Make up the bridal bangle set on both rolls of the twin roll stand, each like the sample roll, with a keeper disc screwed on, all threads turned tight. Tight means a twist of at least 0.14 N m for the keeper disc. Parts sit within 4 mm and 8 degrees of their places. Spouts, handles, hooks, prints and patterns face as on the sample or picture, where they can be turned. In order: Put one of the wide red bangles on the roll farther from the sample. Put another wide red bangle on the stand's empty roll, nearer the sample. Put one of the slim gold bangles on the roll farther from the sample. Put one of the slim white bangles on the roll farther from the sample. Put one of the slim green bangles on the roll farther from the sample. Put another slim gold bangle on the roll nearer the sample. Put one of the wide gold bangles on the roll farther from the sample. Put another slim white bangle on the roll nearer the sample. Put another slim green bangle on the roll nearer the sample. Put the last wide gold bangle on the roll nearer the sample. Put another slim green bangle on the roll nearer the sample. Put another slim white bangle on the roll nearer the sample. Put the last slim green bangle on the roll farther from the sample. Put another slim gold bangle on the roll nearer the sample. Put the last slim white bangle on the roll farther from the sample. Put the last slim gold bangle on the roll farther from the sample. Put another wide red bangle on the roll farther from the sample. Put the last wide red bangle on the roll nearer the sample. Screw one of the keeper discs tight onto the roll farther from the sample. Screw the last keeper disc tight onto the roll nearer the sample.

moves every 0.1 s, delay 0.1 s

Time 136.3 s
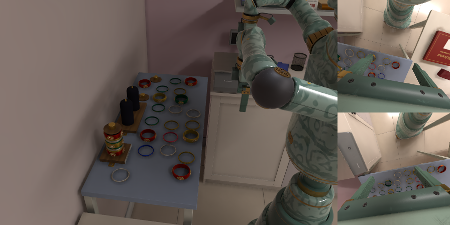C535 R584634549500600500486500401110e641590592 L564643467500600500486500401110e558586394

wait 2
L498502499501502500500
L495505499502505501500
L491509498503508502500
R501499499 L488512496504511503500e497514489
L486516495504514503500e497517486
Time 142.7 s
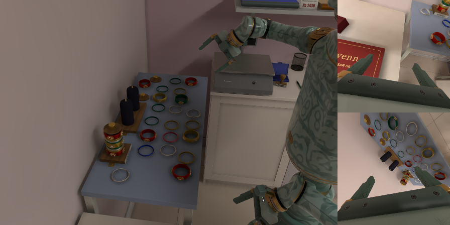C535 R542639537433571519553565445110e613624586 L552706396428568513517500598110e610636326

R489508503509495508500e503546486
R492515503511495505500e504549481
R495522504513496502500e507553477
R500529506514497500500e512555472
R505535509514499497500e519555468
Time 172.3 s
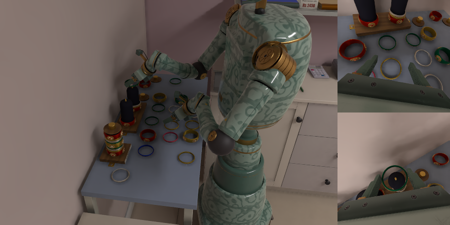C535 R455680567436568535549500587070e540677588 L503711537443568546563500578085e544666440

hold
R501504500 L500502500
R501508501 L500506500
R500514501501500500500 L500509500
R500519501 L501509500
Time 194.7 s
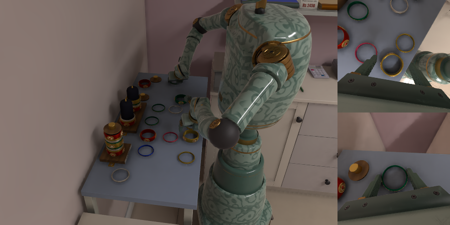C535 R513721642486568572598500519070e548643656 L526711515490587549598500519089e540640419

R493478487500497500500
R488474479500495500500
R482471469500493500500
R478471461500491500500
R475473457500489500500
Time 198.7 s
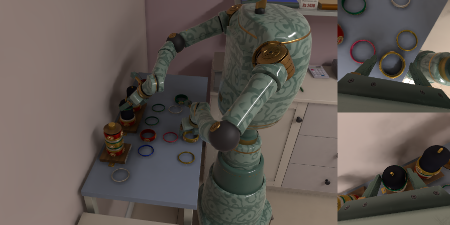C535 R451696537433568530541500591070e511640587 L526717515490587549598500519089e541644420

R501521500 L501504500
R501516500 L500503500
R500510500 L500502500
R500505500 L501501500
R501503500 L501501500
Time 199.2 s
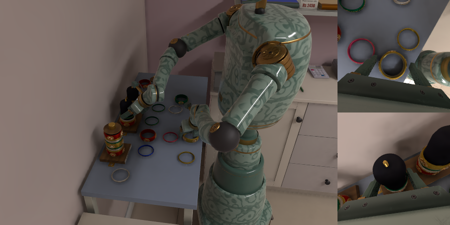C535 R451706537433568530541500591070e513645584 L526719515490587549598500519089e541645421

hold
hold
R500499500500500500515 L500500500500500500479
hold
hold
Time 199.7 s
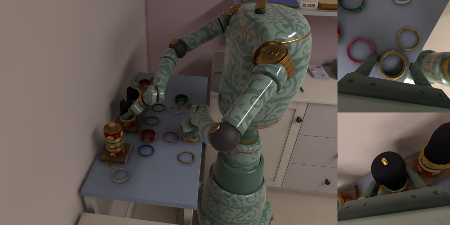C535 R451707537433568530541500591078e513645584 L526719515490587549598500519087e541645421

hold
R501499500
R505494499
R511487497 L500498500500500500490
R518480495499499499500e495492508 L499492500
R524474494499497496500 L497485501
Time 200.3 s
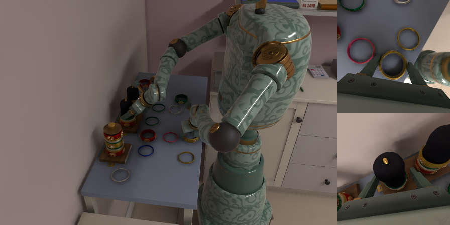C535 R453704536433568530540500591085e513644585 L526719515490587549598500519074e541645421

R530470497497494492500 L492477504500497500500
R534470502496491488500 L485472507500494500500
R535475513496488487500 L477467510500491500500
R534484525497486488500 L470466512500488500500
R527498537499485491500 L465467513500486500500
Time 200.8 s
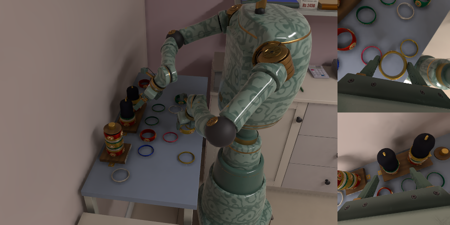C535 R469690537441579516527500596085e510638599 L519707517486587548596500527074e537639422

R520509544500484495500 L462468514500485501500e481489516
R516518546500484501500 L461470514500485501500
R515524545500485506500 L460472515500484500500
R514528539500486510500 L459473515500483500500
R513530533500488513500 L459475514500483501500
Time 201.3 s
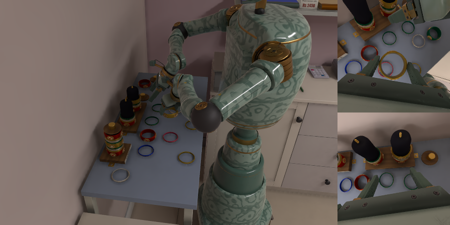C535 R480694556443582500502501600085e520640630 L502692524475587543587500550074e527632431

R512529524499490512500 L458477513500483501500
R510526516499492509500 L457479513500483501500
R506520509499495506500 L455481514500483501500
R503513505499497504500 L454485513500484501500
R502506502 L453491511500486500500
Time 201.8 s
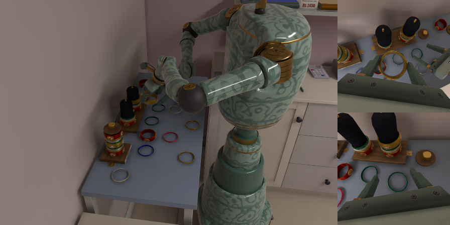C535 R486710570430570487482500598085e534645644 L476678533462587532564500577074e517624445

R500501501500500501500 L454496510500487500500
R500500500 L461501508500490501500
L470505505500493501500
L479507503500495501500
L487506501500497501500
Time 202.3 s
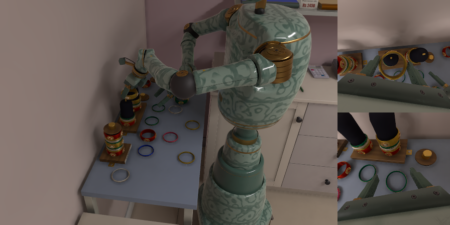C535 R487712571428568486481500598085e535646645 L456677538457587524548500588074e513623462

L494503500
hold
hold
hold
hold
R501502500 L500504500
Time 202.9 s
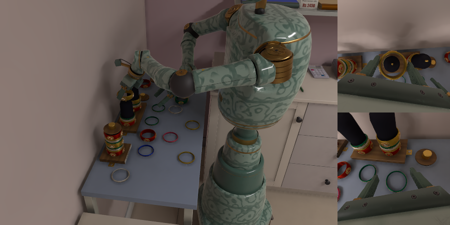C535 R487711571428568486481500598085e535646645 L450678539455587522544500590074e513624465

R502506500 L500508500
R502509500 L500513500
R501510499 L501517500
R501511500 L501522500
R501511500 L501526500
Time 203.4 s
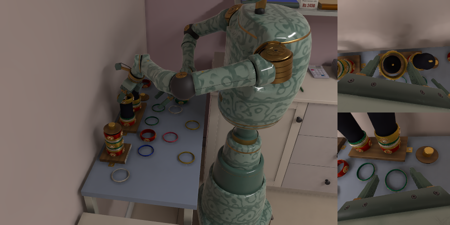C535 R487714571428568486481500598085e535648644 L450683539455587522544500590074e513627466

R501510500 L501528500
R500508500 L501527500
R501506500 L501523500
R501505500 L500519499
R500503500 L501515499
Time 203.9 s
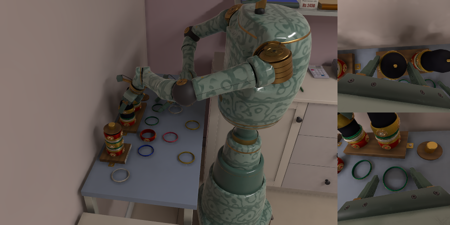C535 R487720570428568486481500598085e535650642 L450698539455587522544500590074e515635468

R500502500 L501510500
L501505500
R501501500 L500502500
hold
hold
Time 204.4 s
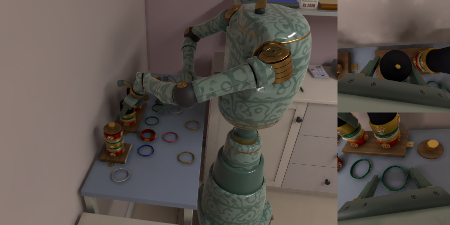C535 R487721570428568486481500598085e535651642 L450703539455587522544500590074e516638469

R500500500500500500479 L501499500500500500515
hold
hold
L500500500
R500498500 L501500500
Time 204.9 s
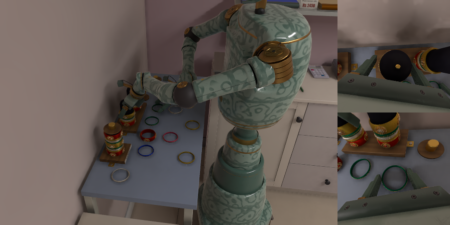C535 R487721570428568486481500598070e535651642 L450703539455587522544500590089e516638469

R500493499 L507498497
R500487498500500500490 L515496492
R499481495e495491501 L523494487
R497477493e492490499 L530493482499500498500
R495473488 L535492473497499494500
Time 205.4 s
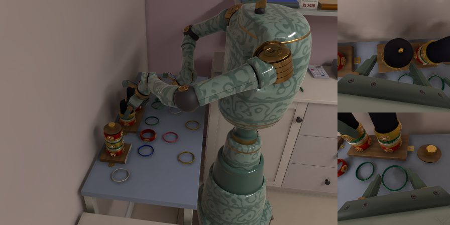C535 R487715569428568486481500598070e535649643 L458701535455587522544500590089e516637462

R492470484 L538492465496498491500
R490468480 L534492458495498489500
R489467477 L527493452495498489500
R488468475 L514494448496498490500
R487469474 L503496447497498491496
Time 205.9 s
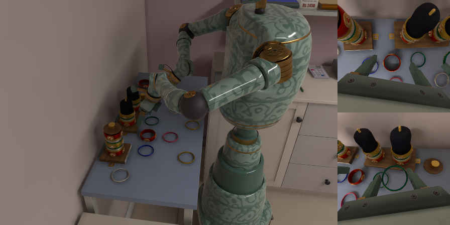C535 R481699560428568486481500598070e528644638 L474697514469594514541500591089e520631443

R486471473 L491497447497497493500
R486472473 L483499449
R483473473 L478500452500498500500
R480475474 L475502452501497504500
R475480476 L474505453502497507500e515502482
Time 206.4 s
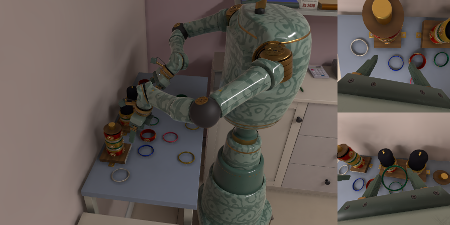C535 R473684545428568486481500598070e518640626 L465697486474596511537500593085e527628429

R471485479 L475508453503498509500e515503483
R470490484 L477514455503498510500e517509485
R471495488 L480519458503498510500
R474500493 L486521466503498509500
R479504498 L491522476502499507500
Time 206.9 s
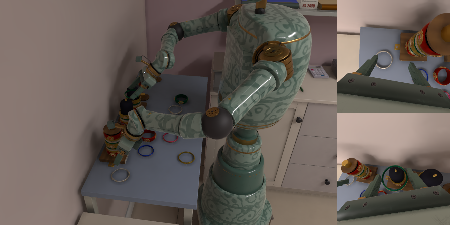C535 R457678536428568486481500598070e512635615 L452704463459590515533500594085e535632421

R485505501 L496518487501500505500
R489504502 L499513494501500504500
R495502502 L500507497
hold
hold
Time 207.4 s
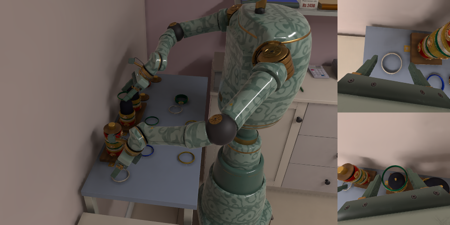C535 R450680536428568486481500598070e511635613 L450712457453587516533500594085e538637420

hold
hold
hold
L501499501
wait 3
R500503500 L499502500
R500508500 L498506500
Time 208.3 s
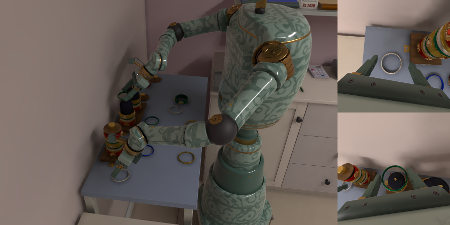C535 R451680536428568486481500598070e511635613 L450711457453586516533500594085e538637420

R501514500 L499511500
R501518500 L500513500
R501523500 L500513500
R501526500 L500511500500499500500
R501525500 L500509500
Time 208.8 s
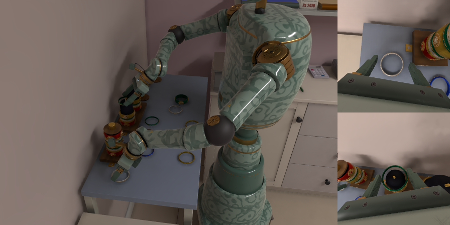C535 R451689536428568486481500598070e512639612 L450717457453586517533500594085e537640422

R500521500 L501507500
R500515500 L501505500
R501510501 L500503500
R501505501 L500502500
hold
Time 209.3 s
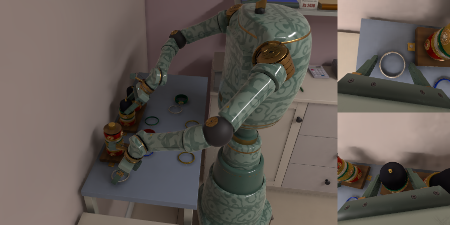C535 R451699536428568486481500598070e514644610 L449721457453587516532500595085e537642424

R500500500
R500500500500500500515 L500500500500500500479
hold
hold
hold
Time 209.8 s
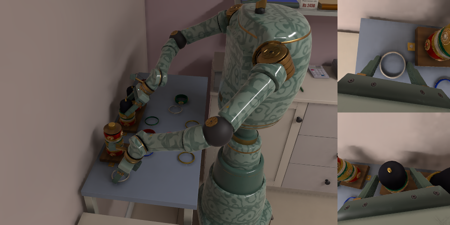C535 R451700536428568486481500598085e514644610 L449721457453587516532500595071e536642424

R501499500 L501499500
R505498501 L505493499
R510497502 L510486499499500500490
R514496503 L520482497
R517496504 L530481498
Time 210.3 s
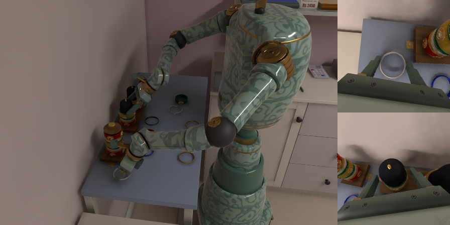C535 R453699537428568486481500598085e515645611 L452717457452587516532501595071e538640421

R521496504499501502500 L535478506
R524497505499502503500e505506509 L535475518
R526499506499504505500e507510507 L526473533
R527503507499505507500 L515473543
R525512507500506504500 L506473548
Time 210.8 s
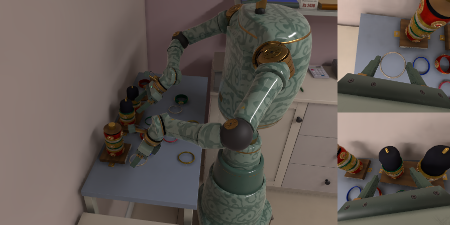C535 R466698539424564488485501599085e517648616 L469705466453587516532501595071e547634411

R521520507500507500500 L502474551
R517522505501506498500 L500475551501500500500
R515520504501505497500 L499477550
R513516503500504496500 L497477550e470493528
R511513503500503495500 L496477551
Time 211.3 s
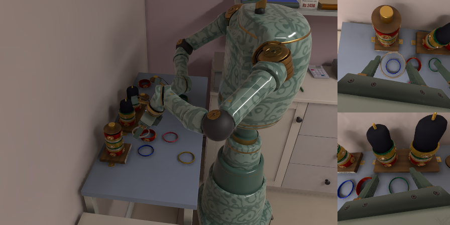C535 R476708542424565496495500600085e523657615 L470691492453587516532500595071e535633421

R508509503500502496500 L494478551
R506507502 L492479551
R503503501500501499500 L489481550
L486482551
R501500500 L480487549
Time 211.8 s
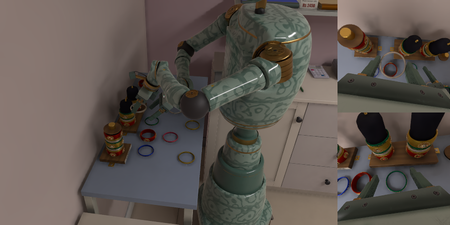C535 R479711543427568499499500600085e525660615 L466681520453587516532500595071e520629441

L475492545
L473498534
L474504521
R500499499 L479506510
L486506503
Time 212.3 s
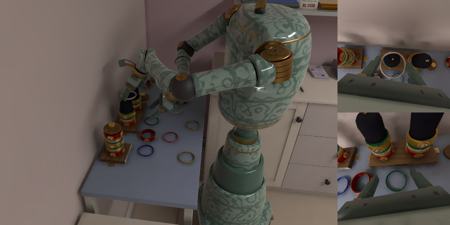C535 R479712543427568499499500600085e525660614 L453679539454587516532500595071e513628465

L493503500
L498501499500500501500
hold
hold
hold
hold
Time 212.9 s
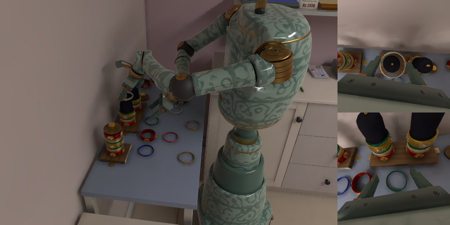C535 R479712543427568499498500600085e525660614 L450680539453587516532500595071e513629467

hold
L500500499
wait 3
R501503500 L500502501
R501507500 L500506501
R502511500 L501512500
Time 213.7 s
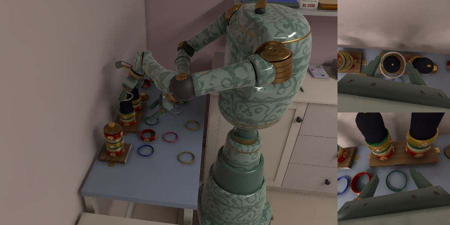C535 R479713543427568499499500600085e525660614 L450681539453587516532500595071e513629468

R502513500 L501517500
R501513500 L500521500
R500511500 L500523500
R500509500 L501522500
R501507500 L501518500
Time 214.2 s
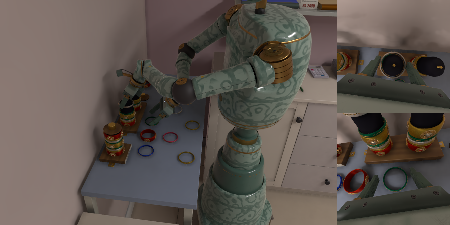C535 R479719543427568499499500600085e526662613 L450692539453587516532500595071e515634469

R501505500 L501513500
R501504500 L501509500
L501505500
R500501500
L500500500
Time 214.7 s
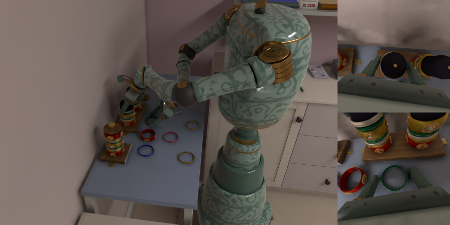C535 R479721543427568499499500600085e527662612 L450697539453587516532500595071e516638470

hold
hold
R500500500500500500478 L500499499500500500514
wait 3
L501500500
L507498498
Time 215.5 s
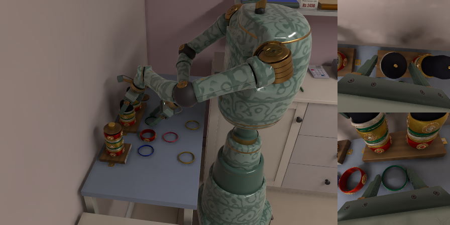C535 R479721543427568499499500600071e527662612 L450697539453587516532500595085e516638470

R500500500500500500490 L514496494
L520493489499500499500
R500499500 L525492483499500498500
R500493500 L527492473498500494500
R499484500 L526493462497500490500
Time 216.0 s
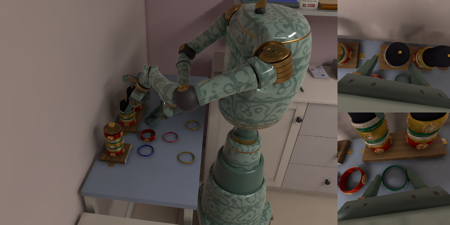C535 R479721543427568499498500600071e527662612 L458695534454587516532500595085e516637461

R498475502 L520495455497500489500
R496468504e492487509 L513497453497500491500
R493461507 L506499452
R490456509 L502501452500500500500
R487453512 L502503451502500505500
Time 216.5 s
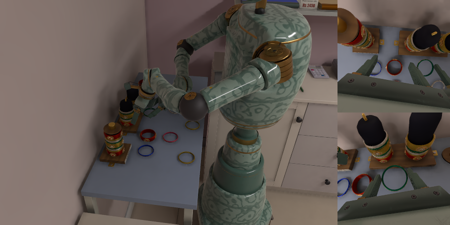C535 R477707545427568498498500600071e524657617 L466693511466593511532500595085e521633442

R486454513 L502504454503500508500
R484456515 L502506462503500508500
R480460519 L503508470502500507500
R474468525 L503508480501500505500
R470478528 L502506489
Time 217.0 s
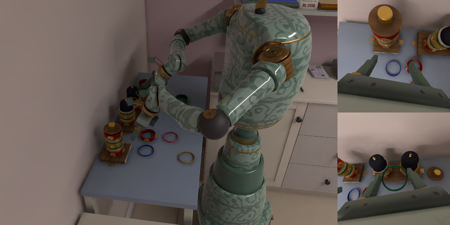C535 R469684553427568499498500600071e520646625 L467695489455588516532500595085e534635423

R472492526 L501503495500500501500
R478502521
R485506515
R491505509
R496503505
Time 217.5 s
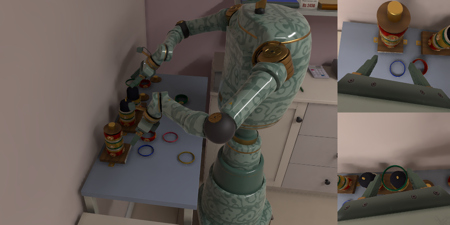C535 R457679564427568499499500600071e522639633 L467697486453587516532500595085e537636420

hold
hold
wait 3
R501499499
hold
hold
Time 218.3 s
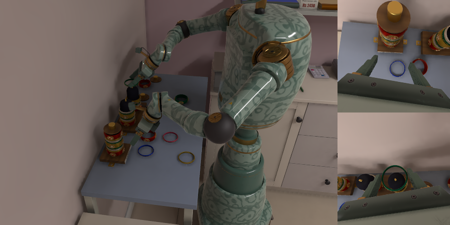C535 R455681566427568499499500600071e522639634 L467697486453587516532500595085e537636420

hold
R502503501
R502508501
R502514501
R501518500
R500523500
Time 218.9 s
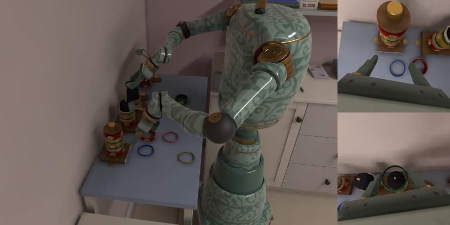C535 R456684566427568499499500600071e523641634 L467697486453587516532500595085e537636420

R500526500500499500500
R501525500
R501521500
R501515500
R501510500
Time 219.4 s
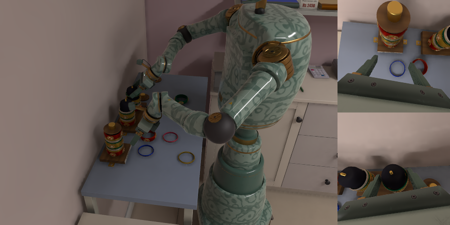C535 R456697566427568498498500600071e525646632 L467697486453587516532500595085e537636420

R501505500
R500502500500500500514
hold
hold
hold
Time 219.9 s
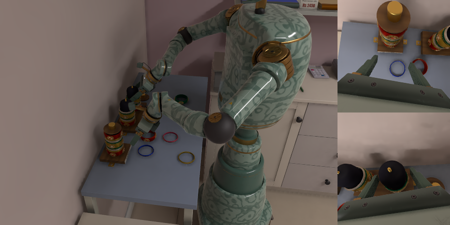C535 R456700566427568498498500600085e525647632 L467697486453587516532500595085e537636420

R502499501 L502500500
R509498501 L507502500500502500500
R517496501 L514504499500504500500
R526495500501499498500e504497508 L523506499500507500500
R533495500501498495500 L530507498500510500500
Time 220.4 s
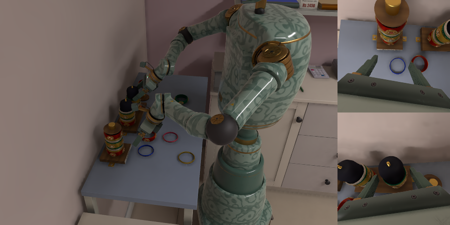C535 R461699566427569498497500600085e526648633 L471699485454587518536500593085e538636419

R537497501501496489500 L535509498500513500500
R538501501501494484500 L538510498501515500500
R536503501502493482500 L537510498501516500500
R535506500502492482500 L535510498500517499500
R535509499502491482500 L535509498500517499500
